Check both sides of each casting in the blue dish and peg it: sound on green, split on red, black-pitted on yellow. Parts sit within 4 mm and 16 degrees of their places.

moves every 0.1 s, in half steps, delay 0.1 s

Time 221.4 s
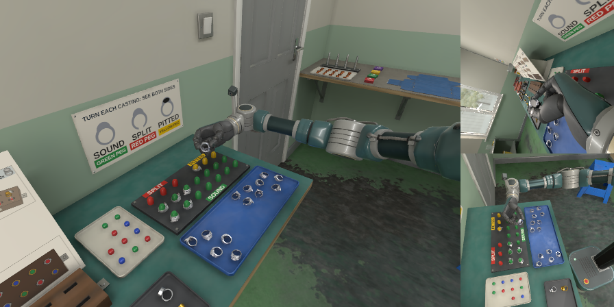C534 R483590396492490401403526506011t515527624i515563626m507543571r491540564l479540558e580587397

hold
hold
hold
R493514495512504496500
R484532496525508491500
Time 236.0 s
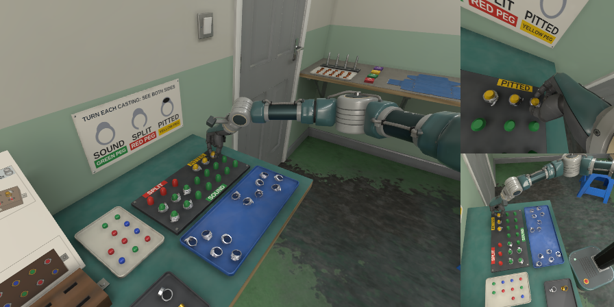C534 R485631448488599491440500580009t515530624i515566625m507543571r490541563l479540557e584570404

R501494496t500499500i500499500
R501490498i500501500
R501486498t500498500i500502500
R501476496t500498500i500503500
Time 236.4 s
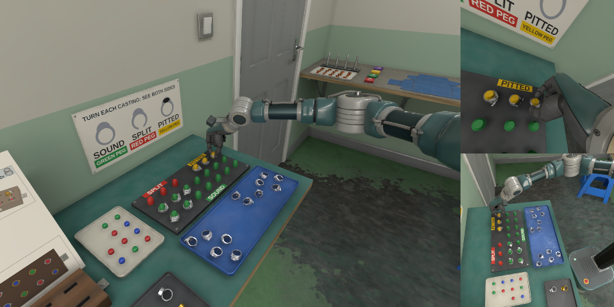C534 R485630448488599491440500580011t515529625i515567625m507543571r490541563l479540557e584570404

R505466493t500495500i500503500m500500501r500500501l500500501
R518464477503494499500i500501500m500500502r500500502
R533472455503488497500l500500502
R550484432504484495500l500499501e564486517
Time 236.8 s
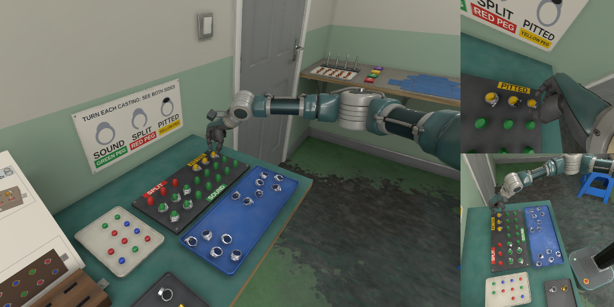C534 R486625446489599491439500579016t515525625i515570625m507543572r490541564l479540558e587568405

R562494415506478496500m499500501r500499501l500499501e573484516
R568498402506474496500
R573500396505472493500
R574500394505472493500
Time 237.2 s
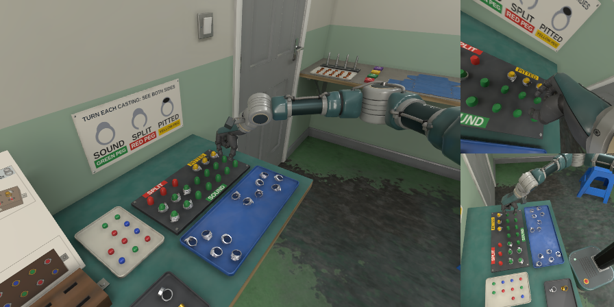C534 R498622430492600495428498569017t515524624i515570625m506543574r490540566l479539559e603564408

R573500396505472493500
R572508399505474493500
R567516406504476495500
R554518422504480495500
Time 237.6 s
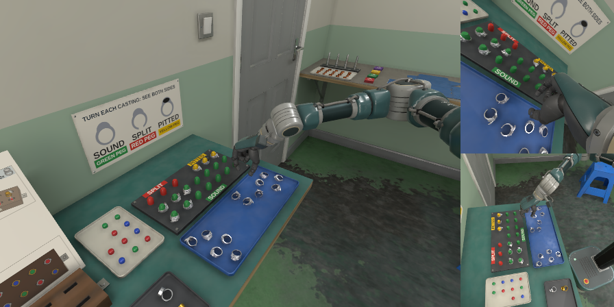C534 R514623409497600498416498554017t515524625i515570625m506543574r490540566l479539559e618562408

R540516441503484497500
R522510466
hold
hold
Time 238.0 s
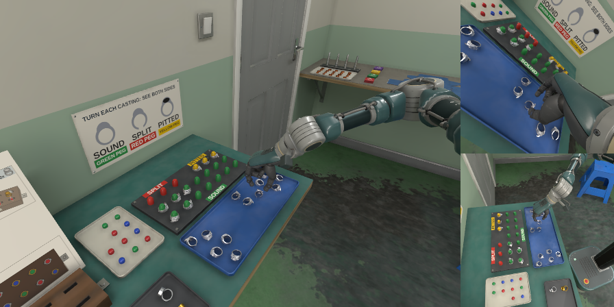C534 R522626397499600501410499544017t515524625i515570625m506543574r490540566l479539559e624561407

hold
R503510499
R502522501
R502528501
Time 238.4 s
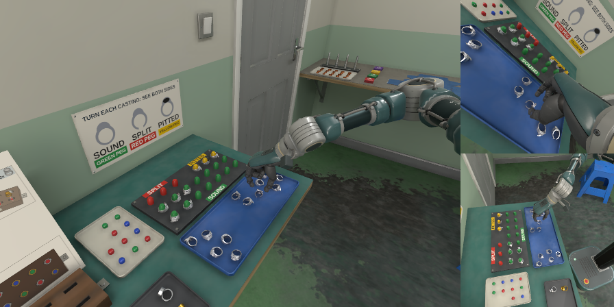C534 R522627397499600501410499544017t515524625i515570625m506543574r490540566l479539559e624561407

R501526498
R501520498
R501514498
hold
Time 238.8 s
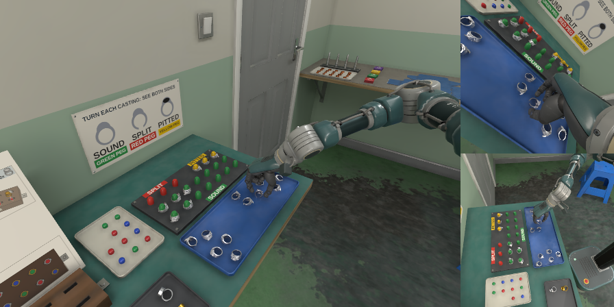C534 R523633397499600500410499544017t515524625i515570625m506543574r490540566l479539559e623563407

hold
hold
Rt501506500i500496500
hold
R500500496t500505500i500496500
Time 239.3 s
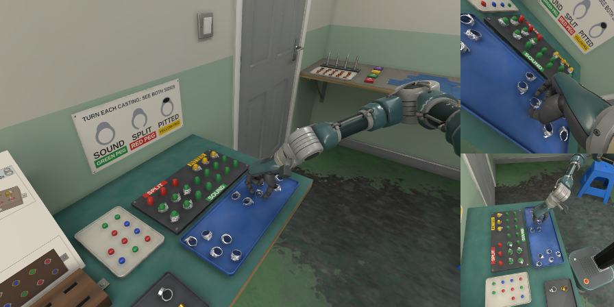C534 R523634397499600500410499544016t515525625i515569625m506543574r490540566l479539559e623563407

Rt500505500i500496500
Rt500499500i500495500
Rt501502499i500498499
R501494498m500500499r500501499l500500499
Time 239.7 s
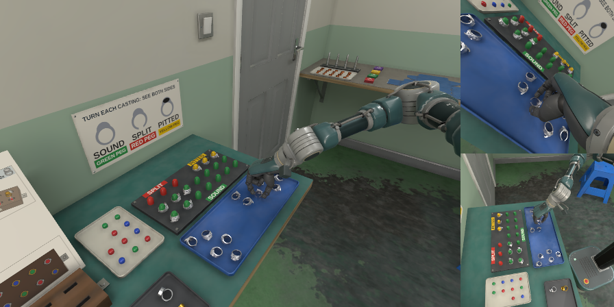C534 R523634397499600500410499544010t515530625i515566626m506543574r490540566l479539559e623563407

R501484498t500505499i500497499m500500498r500501498
R495470490493500502500l500501498
R485462473480500503500e501486503
R473458453463500507500e490484503
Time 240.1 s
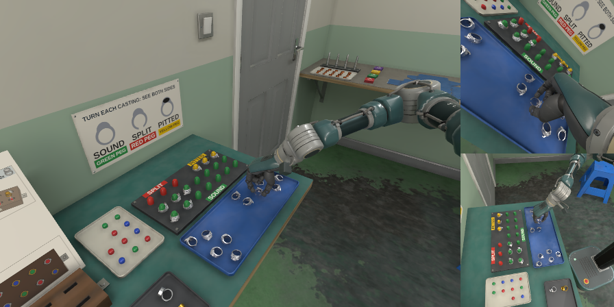C534 R522631397499600499410500544010t515530624i515566625m506543572r490541564l479539558e623563407

R462460438449498510500e490494503
R457460429440498511500e484502502
R456458427433500512500
R452450430430500513500
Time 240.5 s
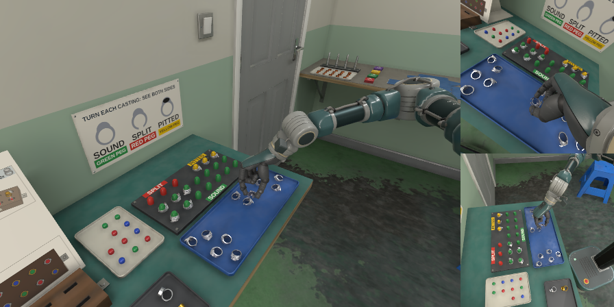C534 R515622384493594465410509542009t515530624i515566625m506543572r491541564l478540557e620561408

R455440435430500513500
R455428444430500513500
R456420453430500513500
R459410462430500513500
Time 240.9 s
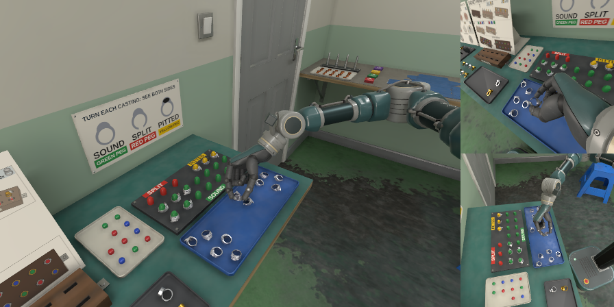C534 R505609369486564425408520534009t515530624i515566625m506543572r491541564l478540557e616564408

R461402474430502513500
R465400486430502513500
R469400496433500512500
R474410505442498511500e476560484
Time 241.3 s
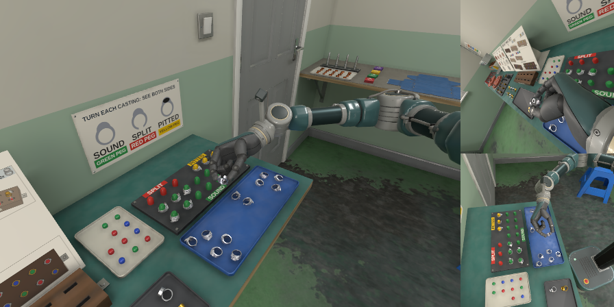C534 R496588363481519404406525523009t515530624i515566625m506543572r491541564l478540557e611571407

R481428510453500510500e479564481
R490454509468500505500e487548484
Re493524491
R501494498
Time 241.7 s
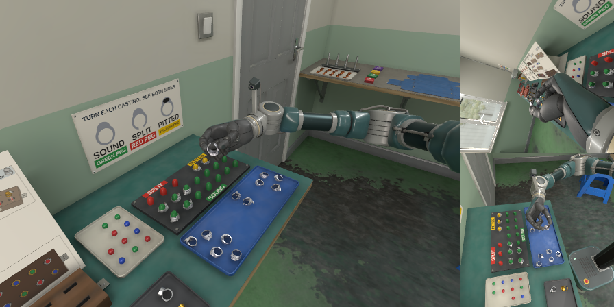C534 R491571365481484403404525514009t515530624i515566625m506543572r491541564l478540557e606581404

hold
hold
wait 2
R502500494
hold
